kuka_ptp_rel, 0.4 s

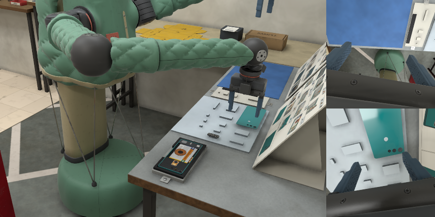R joints 99 34 -98 93 -83 87 -40, 834 -102 67, 0 0 -100, 99 17 0, 83. L joints 119 57 -95 107 -69 104 -128, 694 317 317, 0 0 -100, 0 -100 0, 110. Torso joints 489. Camera 1212 -1102 600, -52 72 -46, 80 60 3

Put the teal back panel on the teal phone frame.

R: PTP_REL {A1 -1.61, A2 -5.61, A3 0.26, A4 -3.29, A5 -0.83, A6 -0.86, A7 2.39}
L: PTP_REL {A1 0.05, A2 -0.10, A3 0.02, A4 0.06, A5 0.03, A6 0.03, A7 0.15}
